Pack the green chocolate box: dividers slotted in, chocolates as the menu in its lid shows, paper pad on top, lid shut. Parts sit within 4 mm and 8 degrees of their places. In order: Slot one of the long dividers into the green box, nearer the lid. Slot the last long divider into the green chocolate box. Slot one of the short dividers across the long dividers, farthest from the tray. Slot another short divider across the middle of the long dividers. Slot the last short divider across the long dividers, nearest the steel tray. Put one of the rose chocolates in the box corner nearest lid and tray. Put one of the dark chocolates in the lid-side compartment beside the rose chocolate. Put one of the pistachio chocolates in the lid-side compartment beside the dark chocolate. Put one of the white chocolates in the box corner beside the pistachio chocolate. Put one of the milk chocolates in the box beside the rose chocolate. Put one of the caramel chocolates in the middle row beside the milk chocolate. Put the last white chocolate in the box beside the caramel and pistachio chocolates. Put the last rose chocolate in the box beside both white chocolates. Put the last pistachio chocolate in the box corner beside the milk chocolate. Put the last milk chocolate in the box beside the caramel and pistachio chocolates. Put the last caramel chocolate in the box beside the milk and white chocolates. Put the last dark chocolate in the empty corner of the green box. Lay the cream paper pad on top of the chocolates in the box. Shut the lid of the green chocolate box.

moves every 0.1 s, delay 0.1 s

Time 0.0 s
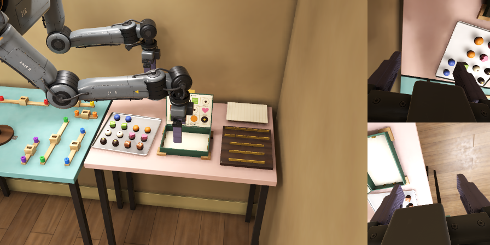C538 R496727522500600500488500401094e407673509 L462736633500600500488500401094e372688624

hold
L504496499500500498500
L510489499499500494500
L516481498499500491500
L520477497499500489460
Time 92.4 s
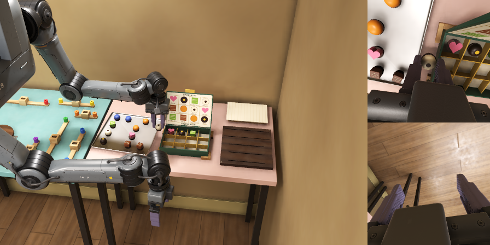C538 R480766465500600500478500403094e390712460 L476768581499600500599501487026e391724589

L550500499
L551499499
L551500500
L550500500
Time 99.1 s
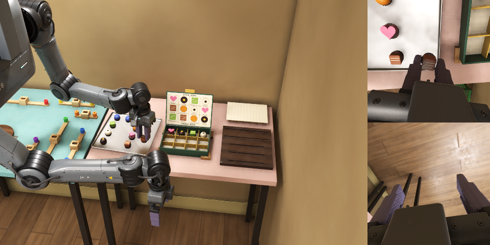C538 R480766465500600500478500403094e390712460 L460768564500600500592500462026e380726592

L546500516500486500500
L543502515500487500500
L532509512500490500500
L519517507500494500500
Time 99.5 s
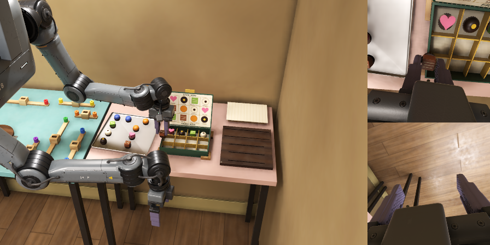C538 R481766465500600500478500403094e390712460 L479768571500600500598500481026e396723585

L506522503
L500521501
L498514501
hold
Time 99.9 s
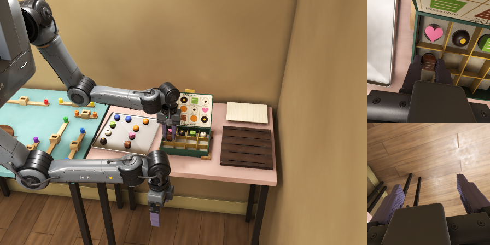C538 R480766465500600500478500403094e390712460 L484776573499600500599501487026e399722579

hold
hold
L500500500500499500503
hold
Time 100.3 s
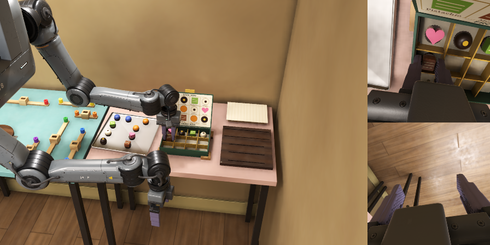C538 R480766465500600500478500403094e390712460 L484777573500600500599500487026e398722578

hold
hold
hold
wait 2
L500487500
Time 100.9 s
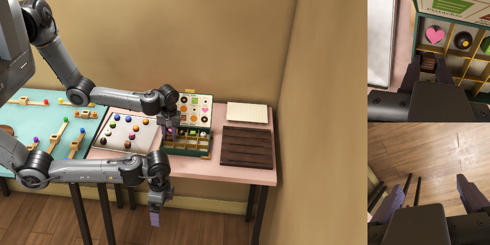C538 R480766465500600500478500403094e390712460 L484777573500600500599500487029e398722578

L499476502
L494479507
L485487512500500500505
L473495519
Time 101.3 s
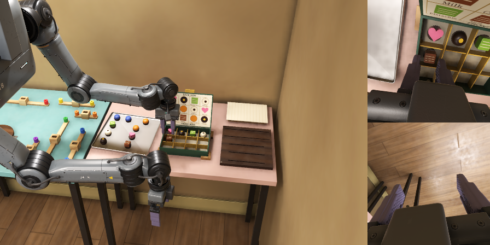C538 R481766465500600500478500403094e390712460 L482770575500600500599500487029e398722583

L466500526
L464502531
L465503534
L470503537
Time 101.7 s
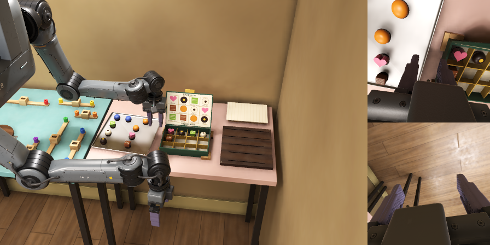C538 R480766465500600500478500403094e390712460 L468769587500600500599500487034e385725592

L475503539
L482502534
L488502525
L494501513
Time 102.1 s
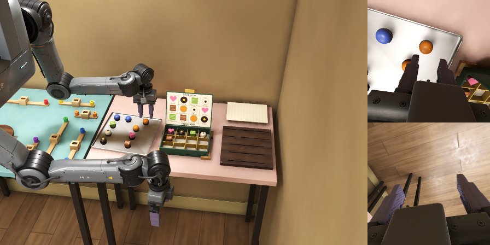C538 R480766465500600500478500403094e390712460 L457770602500600500599500487034e374726594

hold
hold
hold
hold
L500509500
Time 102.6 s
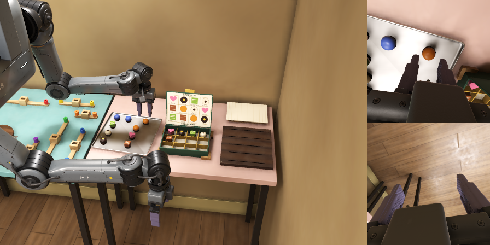C538 R480766465500600500478500403094e390712460 L456770604500600500599500487034e372726595

L500517500
L500518499
L500514499
L500508500
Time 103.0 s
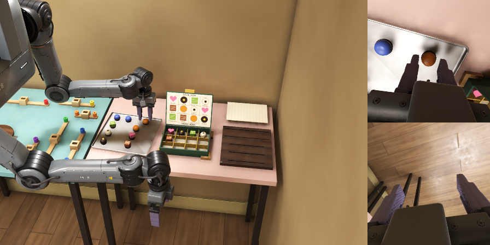C538 R480766465500600500478500403094e390712460 L456777604500600500599500488034e373727590

hold
hold
L500499500500500500497
L500500500500500500496
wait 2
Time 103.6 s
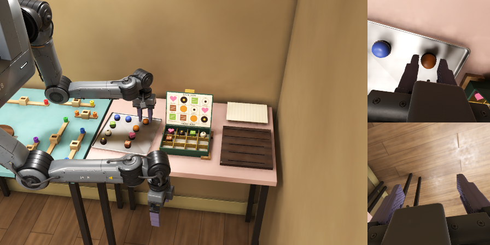C538 R480766465500600500478500403094e390712460 L456778604500600500599500488034e373727589

hold
L500499500500500500497
hold
L500500501500500500497
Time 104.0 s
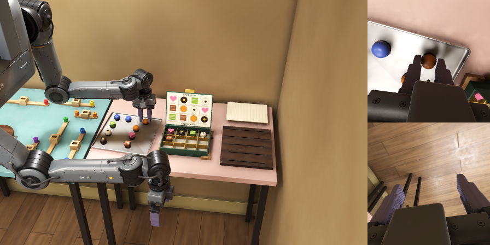C538 R480766465500600500478500403094e390712460 L456778604500600500599500488027e373727589

hold
hold
hold
hold
L501487498
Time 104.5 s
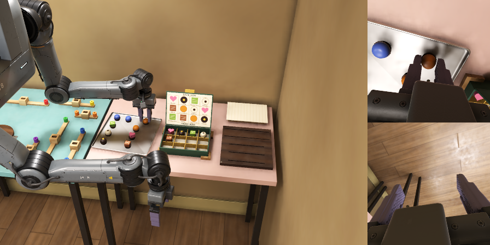C538 R480766465500600500478500403094e390712460 L456778604500600500599500488026e373727589

L502475495
L506475488
L511482478
L518490467
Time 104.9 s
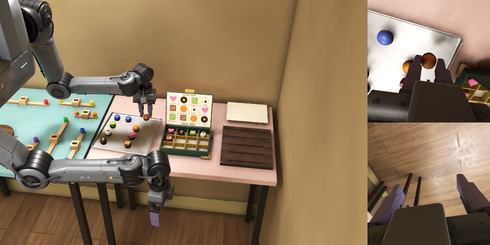C538 R480766465500600500478500403094e390712460 L458769600500600500599500488026e373726595

L525497463
L533500465
L539500470
L542499474
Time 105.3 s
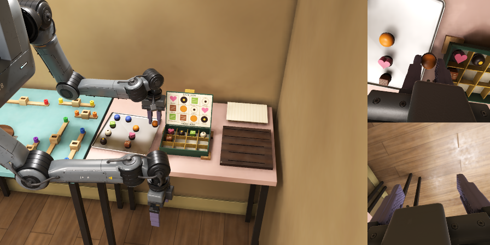C538 R480766465500600500478500403094e390712460 L471768585500600500599500487026e384725593

L542499477
L541500478
L538503479
L528510484
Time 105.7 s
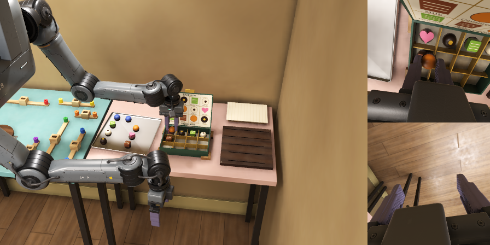C538 R480766465500600500478500403094e390712460 L489768575499600500599501488026e402721583

L517517491
L506521497
L501521499
L500513500
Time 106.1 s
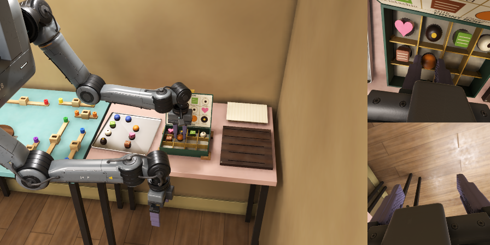C538 R480766465500600500478500403094e390712460 L496775572499600500599501488026e410717575

hold
hold
hold
hold
L500500500500500500503
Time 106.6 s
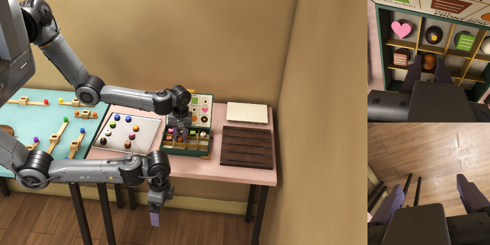C538 R480766465500600500478500403094e390712460 L496777572500600500599500487026e409717573

hold
hold
hold
hold
hold
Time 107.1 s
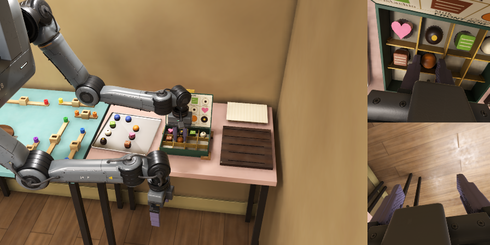C538 R480766465500600500478500403094e390712460 L496777572500600500599500487029e409717573

L499487500
L496475501
L487479503
L475489504500500500505
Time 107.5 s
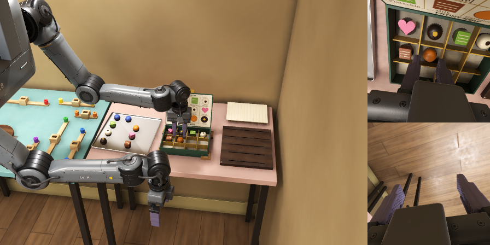C538 R481766465500600500478500403094e390712460 L495770572500600500599500487029e409718576

L462497506
L453500508
L448502509
L447502509
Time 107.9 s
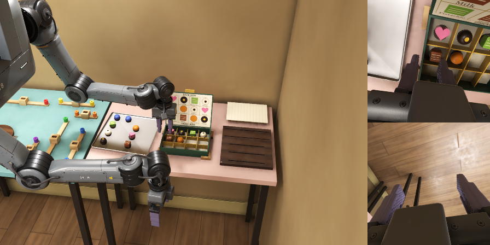C538 R480766465500600500478500403094e390712460 L477769575501600500599499488034e395723585

L448502508
L449502508
L449502509e457497524
L448502509e456494523
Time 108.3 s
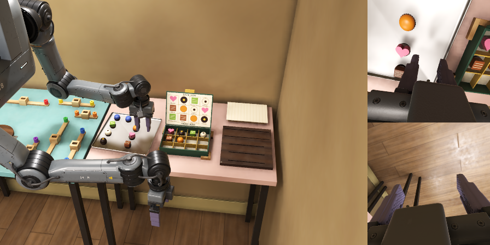C538 R480766465500600500478500403094e390712460 L454770578501600500599499488034e374726596

L448502509e454492518
L449502508e452490514
L450502508e452487511
L453501508e455485507
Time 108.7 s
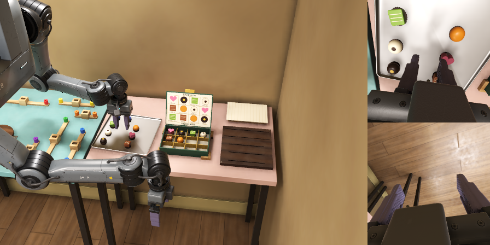C538 R480766465500600500478500403094e390712460 L431770582501600500599499488034e354722604

L464501506e465487503
L478501504e478492500
L490500502e490496500
Le498499501
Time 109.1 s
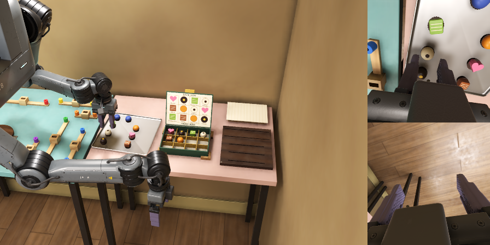C538 R480766465500600500478500403094e390712460 L417771584500600500599500488034e338717605

hold
hold
L500509500
L500517500
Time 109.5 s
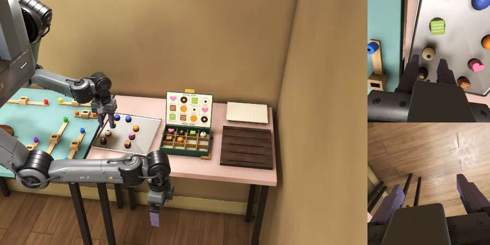C538 R480766465500600500478500403094e390712460 L417771584500600500599500487034e337716605

L500518499
L501514500
L501508501
hold
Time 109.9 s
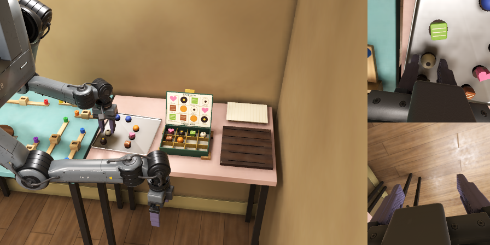C538 R480766465500600500478500403094e390712460 L417778584500600500599500487034e336719595

hold
L500500500500500500497
L500500500500500500496
hold
L500500500500500500497
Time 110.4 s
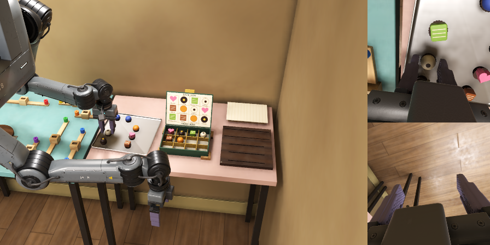C538 R480766465500600500478500403094e390712460 L417778584500600500599500487030e336719594

hold
L500500500500500500497
hold
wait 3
L502486500
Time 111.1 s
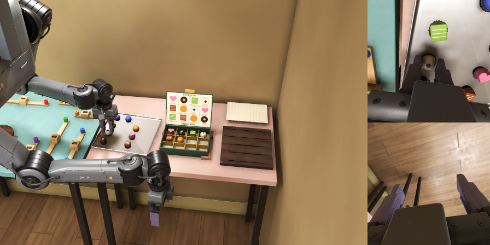C538 R480766465500600500478500403094e390712460 L417778584500600500599500487026e336719594

L506474499
L516475499
L528482496
L539490492
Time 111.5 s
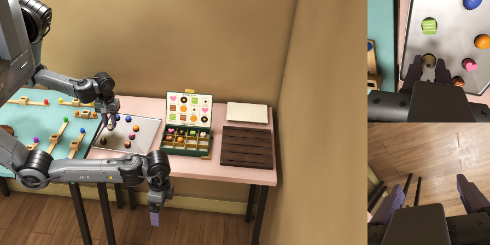C538 R480766465500600500478500403094e390712460 L422769584500600500599500487026e341718606

L547497491
L551500492
L551500492
L551500491
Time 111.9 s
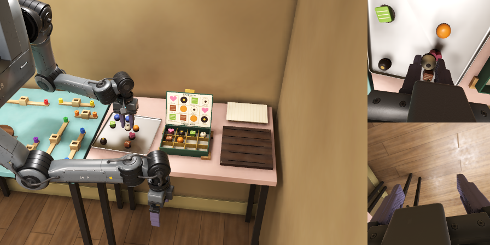C538 R480766465500600500478500403094e390712460 L443768580500600500599500487026e360723604

L551500491
L551499492
L550499492
L550500492
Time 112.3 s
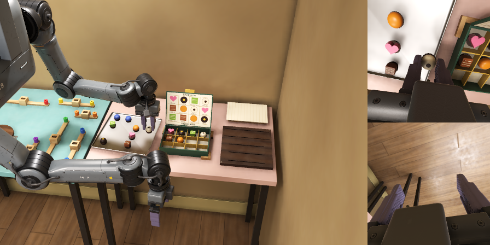C538 R480766465500600500478500403094e390712460 L466768577500600500599500488026e381725595

L550500491
L551499491
L551499492
L550500492
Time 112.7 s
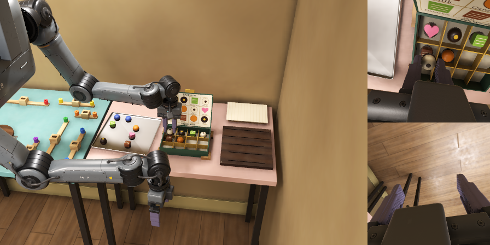C538 R480766465500600500478500403094e390712460 L488768573500600500599500487026e401721584

L547502493
L536509495
L523517497
L510522499
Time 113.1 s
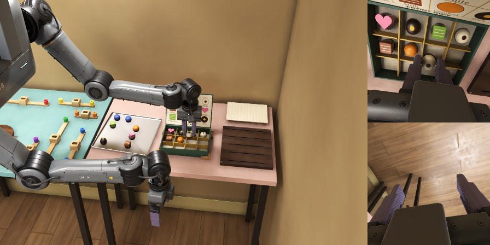C538 R481766465500600500478500403094e390712460 L506770571500600500599500487026e418712573

L502522500
L499514500
hold
L500501501
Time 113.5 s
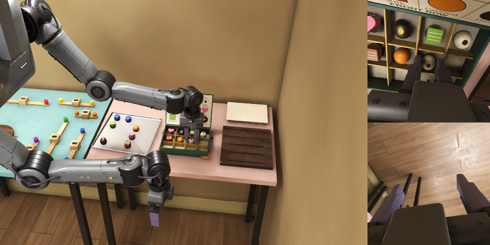C538 R480766465500600500478500403094e390712460 L507777570500600500599500487026e421709569

hold
L500500500500500500503
L500500500
hold
hold
